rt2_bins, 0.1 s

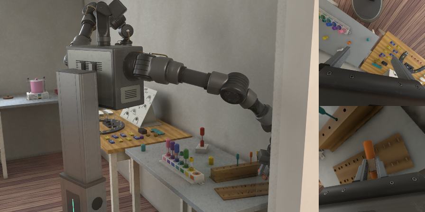R 406 -648 72, 14 41 -90, 66 -72 -22, 22. L 331 159 500, 0 0 -100, 0 100 0, 110. Base. Camera -1040 -1374 734, 71 67 -21, 68 -73 -2

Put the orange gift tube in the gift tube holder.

0 125 135 131 133 139 119 211 128 128 128 128 128 128 0 128 128 128
